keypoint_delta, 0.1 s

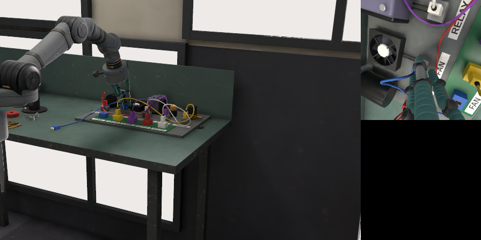R -230 493 1880, 15 92 37, 57 23 -79, 27. Base. Camera 555, 1 29 96, 100 -3 0

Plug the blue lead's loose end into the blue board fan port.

R497479493500500501500500501
